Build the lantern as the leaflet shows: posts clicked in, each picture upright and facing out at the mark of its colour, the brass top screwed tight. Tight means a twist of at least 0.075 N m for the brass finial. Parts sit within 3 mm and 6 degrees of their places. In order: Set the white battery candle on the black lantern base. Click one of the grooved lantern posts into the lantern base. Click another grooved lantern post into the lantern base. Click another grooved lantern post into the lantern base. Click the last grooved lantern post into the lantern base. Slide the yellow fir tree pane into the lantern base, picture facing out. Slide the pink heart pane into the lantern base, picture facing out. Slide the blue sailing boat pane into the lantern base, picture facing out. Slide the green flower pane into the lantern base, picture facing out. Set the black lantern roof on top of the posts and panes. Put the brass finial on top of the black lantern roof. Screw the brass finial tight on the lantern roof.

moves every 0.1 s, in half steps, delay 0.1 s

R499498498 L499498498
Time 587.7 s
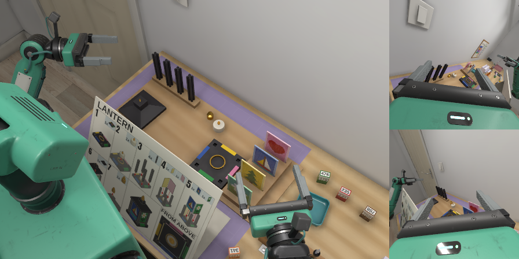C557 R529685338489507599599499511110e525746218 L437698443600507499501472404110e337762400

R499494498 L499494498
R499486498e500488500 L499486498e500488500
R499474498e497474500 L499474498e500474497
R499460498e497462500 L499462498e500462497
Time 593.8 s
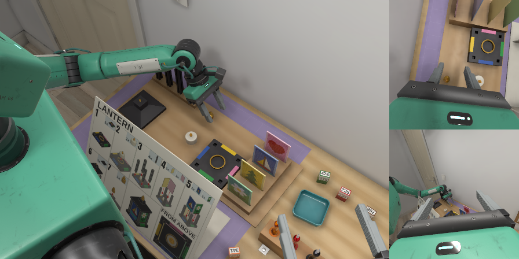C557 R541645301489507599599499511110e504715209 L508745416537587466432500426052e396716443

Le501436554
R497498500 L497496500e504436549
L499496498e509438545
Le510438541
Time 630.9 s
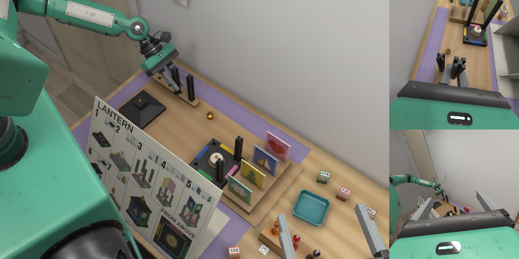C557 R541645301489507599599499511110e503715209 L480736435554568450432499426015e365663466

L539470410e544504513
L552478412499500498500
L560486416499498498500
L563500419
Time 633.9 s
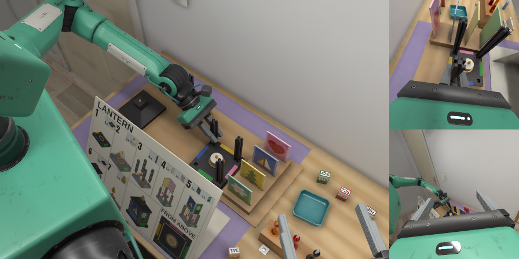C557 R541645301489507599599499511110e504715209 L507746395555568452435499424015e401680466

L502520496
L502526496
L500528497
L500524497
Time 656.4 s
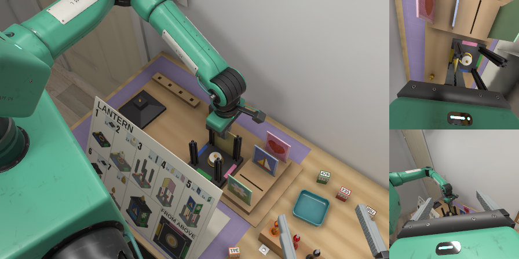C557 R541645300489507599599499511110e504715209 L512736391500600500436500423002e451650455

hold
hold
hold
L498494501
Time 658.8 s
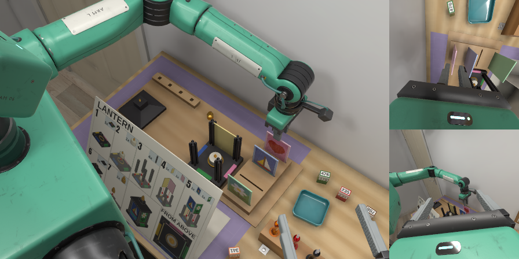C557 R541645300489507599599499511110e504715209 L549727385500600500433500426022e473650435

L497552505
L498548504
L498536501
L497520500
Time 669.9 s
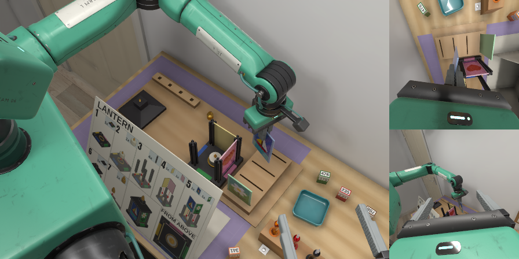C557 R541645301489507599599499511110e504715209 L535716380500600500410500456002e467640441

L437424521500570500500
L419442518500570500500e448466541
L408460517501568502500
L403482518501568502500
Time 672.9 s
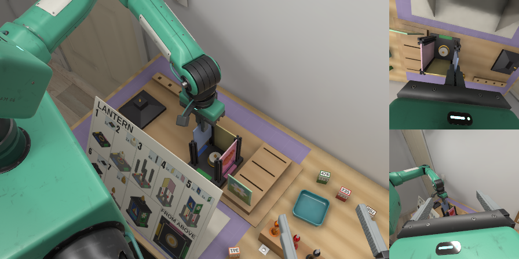C557 R541645301489507599599499511110e504715209 L497725390499600500424499565002e441644461

L497550500500502500500
L497538500
L496526501
L496512501
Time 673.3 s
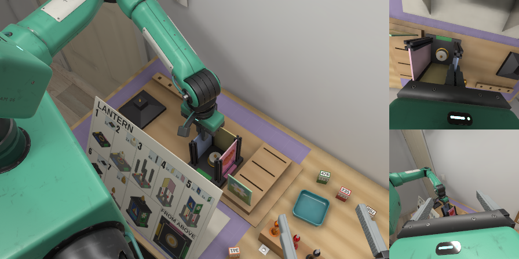C557 R541645301489507599599499511110e504715209 L496735390499600500424499565002e442651460

hold
hold
L497500500500500500516
hold
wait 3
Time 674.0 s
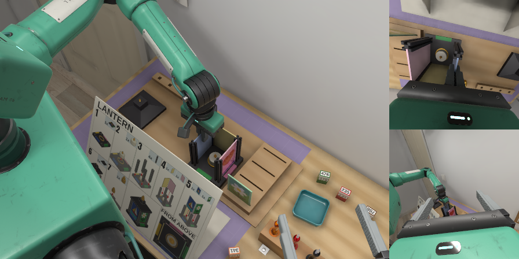C557 R541645301489507599599499511110e504715209 L496736390499600500424499565002e442652460

hold
hold
hold
L498488501e503490497
L498470501e500480500
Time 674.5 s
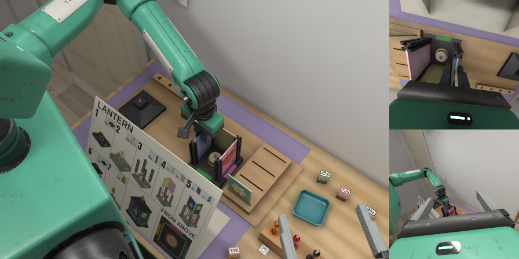C557 R541645301489507599599499511110e504715209 L496736390499600500424499565018e442652460

L499448498500498500500e498466504
L499430496500492500500
L506430485500480500500
L517450470498462501500
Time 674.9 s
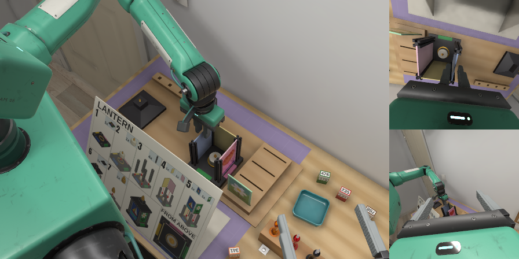C557 R541645301489507599599499511110e504715209 L496726390499600500422499563018e442646460

L523474455498446501500
L529486444500434500500
L534492438500430500503
L534498435499428498500
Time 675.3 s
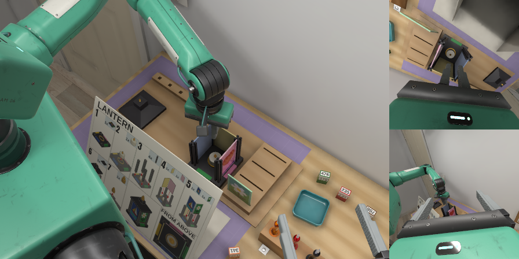C557 R541645301489507599599499511110e504715209 L502719381499600500405499530018e450644456

L534504438499428498500
L535510439500428500500
L535514442500430500500
L534518443500430497500
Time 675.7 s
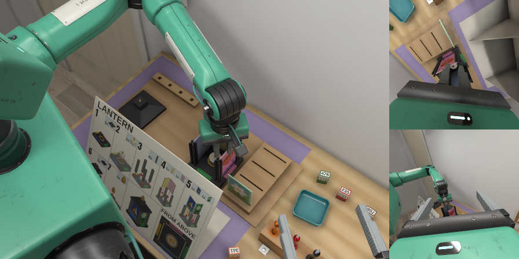C557 R541645301489507599599499511110e504715209 L510720367499600499403499478021e463647446

L530516449500438497500
L524516457500448500500e535510458
L517512470500460500500e524506470
L509508480499472498500e515508480
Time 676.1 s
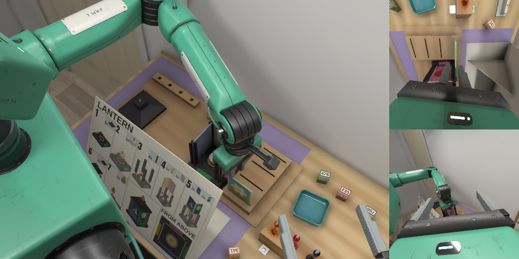C557 R541645300489507599599499511110e504715209 L517724356500600500423500437021e472651436

L505504488499484498500e508512488
L502500496
hold
hold
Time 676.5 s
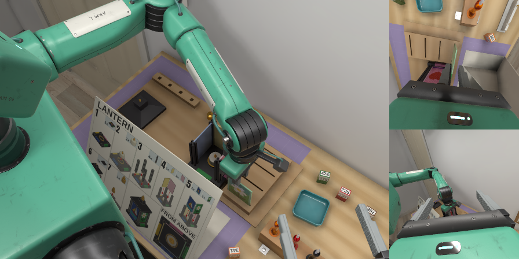C557 R541645301489507599599499511110e504715209 L519725353500600499432500426021e474652433

hold
L498514501
L501532502
L501546502
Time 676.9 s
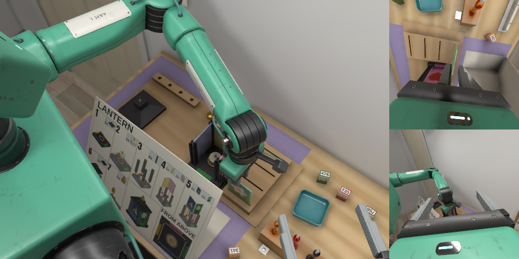C557 R541645300489507599599499511110e504715209 L519728353500600499432500427021e474653433

L501550502
L500546503
L498536501
L496520501
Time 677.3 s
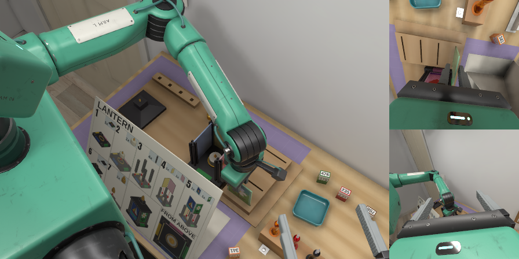C557 R541645301489507599599499511110e504715209 L520738354500600499432500427021e474659432

L496506501
hold
L497498500500498500479
hold
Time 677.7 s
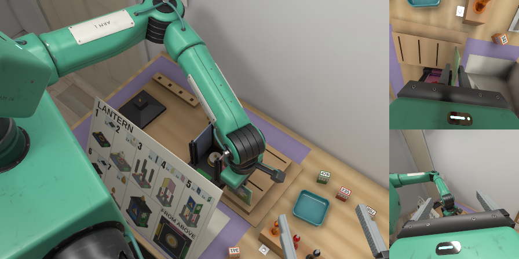C557 R541645300489507599599499511110e504715209 L520740354500600499432500427021e474661431

L497498500500500500500
L498498501
hold
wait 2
L497478500
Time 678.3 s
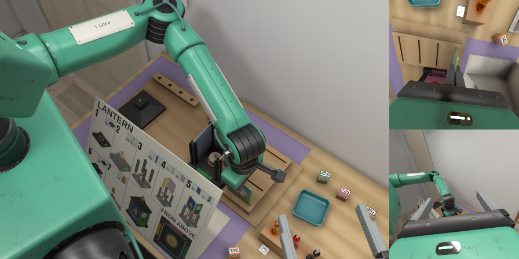C557 R541645301489507599599499511110e504715209 L520740354500600499432500426002e474661431

L497454500
L496430498
L497414497
L496400498
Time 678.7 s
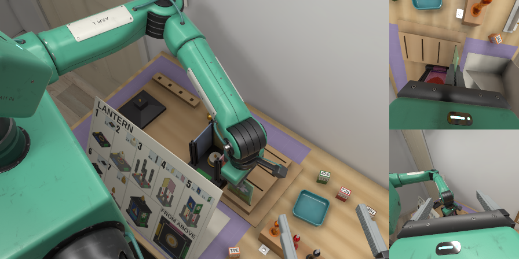C557 R541645301489507599599499511110e504715209 L520731353500600499432500426002e474656432

L491394502
L479396515500498500500
L466406531500496500500
L450424552500496500500
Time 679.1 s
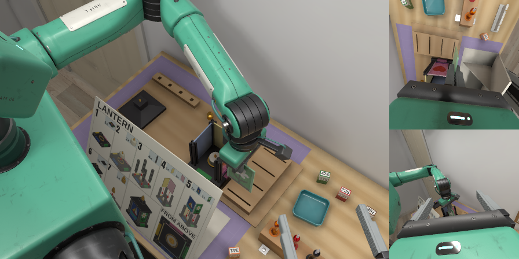C557 R541645300489507599599499511110e504715209 L518710354500600500433500426002e472644435

L436448567501496502500e441468560
L427478571e430484566
L427504566498498501500e429500559
L446524550
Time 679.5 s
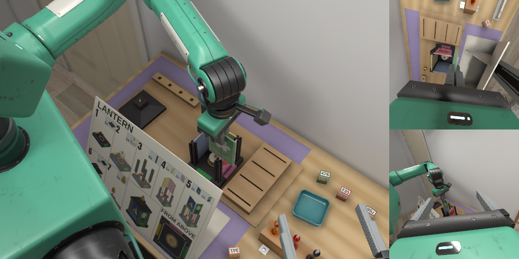C557 R541645301489507599599499511110e504715209 L506698367500600500435500424002e460637448

L467530530
L485520513
hold
hold
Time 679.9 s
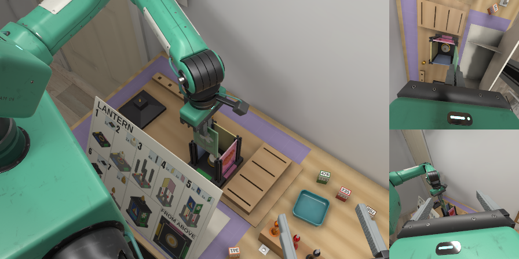C557 R541645301489507599599499511110e504715209 L498703374500600499435499424002e451640455

hold
hold
L497504503
L495508504
L495512504
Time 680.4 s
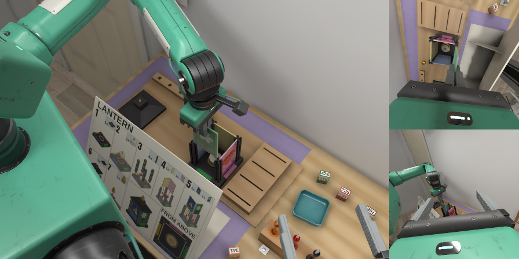C557 R541645301489507599599499511110e504715209 L498704375500600499435499424002e451640455

L496512501
L497512500
L497510500
hold
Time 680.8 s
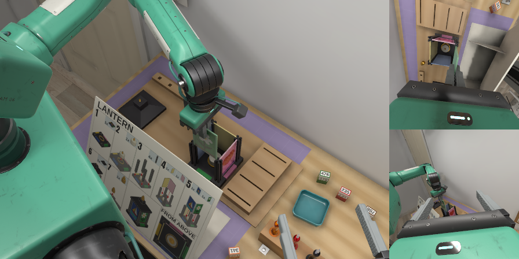C557 R541645301489507599599499511110e504715209 L498706375500600499435499424002e451642455

hold
hold
L497518500
L498542501
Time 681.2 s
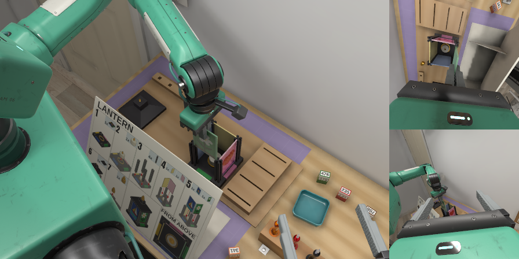C557 R541645301489507599599499511110e504715209 L498707375500600499435499424002e451642455

L497558503
L496566501
L497568500
L497568500500500497500e503532495
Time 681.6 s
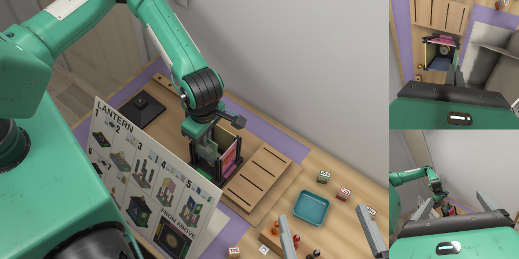C557 R541645301489507599599499511110e504715209 L498719375500600499435499424002e451649455

L496560501e500526497
L496550501e502528493
L497538500e500524497
L498526501e502516496
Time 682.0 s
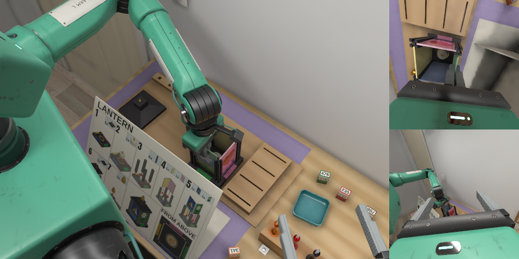C557 R541645300489507599599499511110e503715209 L497732375501600499435500424002e452656454

L497512500e500512497
L497502500
hold
hold
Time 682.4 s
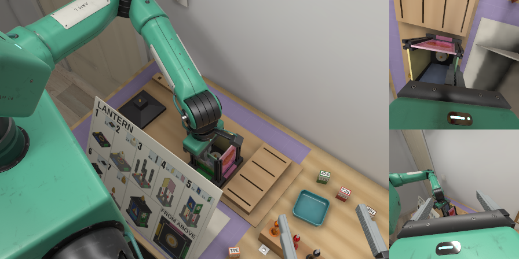C557 R541645300489507599599499511110e503715209 L497736375501600500435500424002e452658453

L498502501500500500516
hold
hold
hold
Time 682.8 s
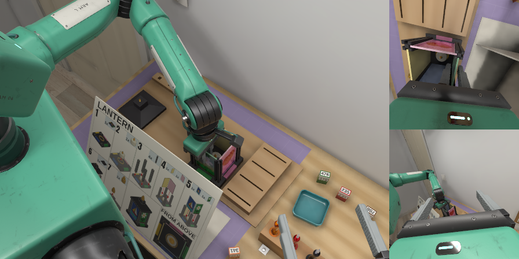C557 R541645301489507599599499511110e503715209 L497736375500600500435500424018e452658453

L496484501
L496464501
L492444506
L484428516
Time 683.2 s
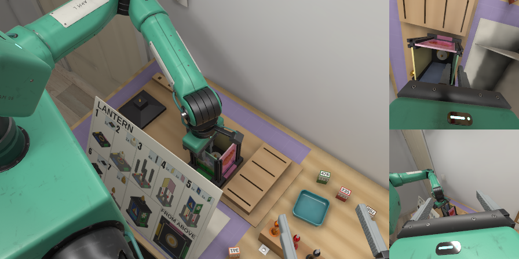C557 R541645301489507599599499511110e503715209 L497731375501600499435500424018e452657454

L467436535
L445466562
L433494579497500497503e394484557
L430508584494502492500
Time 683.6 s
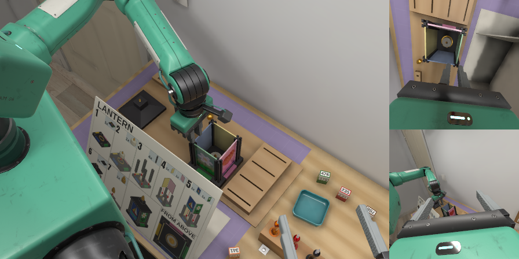C557 R541645300489507599599499511110e503715209 L489721385501600499435500424018e442650460

L432514580490502488508
L435518578483502480500
L435518578480504475508
L433518576477504475500
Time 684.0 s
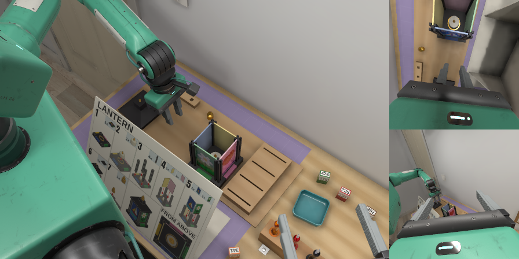C557 R541645301489507599599499511110e504715209 L475725402513599489434500425036e409651471

L435520575475504474509e304498484
L435520575477504472500e320490465
L435524572477504472507e345486455
L435530569475504474500
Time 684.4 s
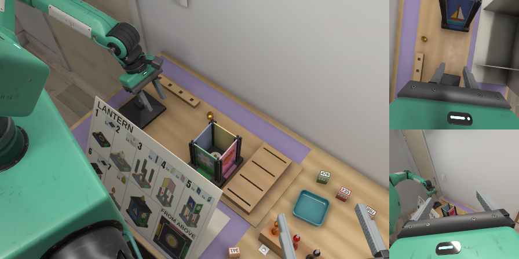C557 R541645301489507599599499511110e504715209 L461729418531590471432500427053e367651469

L440538568475504474500
L444546565477504475500
L455544556479504478500
L466536541485502482500
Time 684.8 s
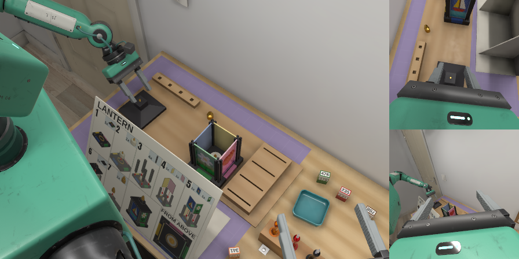C557 R541645301489507599599499511110e504715209 L449738432546576455430500428053e345648460

L480522522491502489500
L491508508
hold
hold
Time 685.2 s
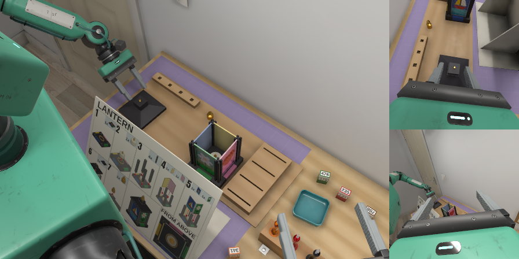C557 R541645301489507599599499511110e504715209 L445742437550570450429500429053e343648458

hold
hold
L500498497
L501498494
hold
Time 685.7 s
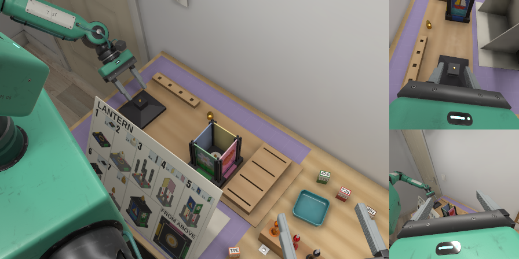C557 R541645301489507599599499511110e504715209 L446742437550570450429500429053e343648459

hold
hold
L502510496
L502524493
L504534489
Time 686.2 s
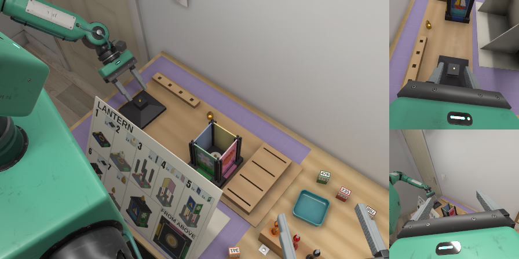C557 R541645301489507599599499511110e504715209 L446743436550570450429500429053e344649459

L507538489
L508534488
L507524489
L502512493
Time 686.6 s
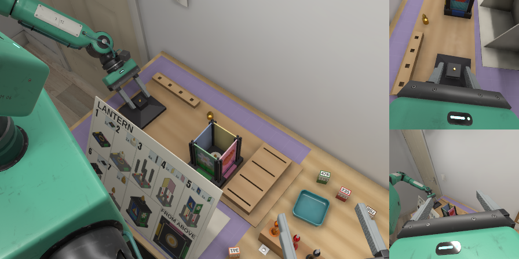C557 R541645301489507599599499511110e504715209 L447751434550570450429500429053e349652462

hold
hold
L500498500499500498460
L500498500499500498460
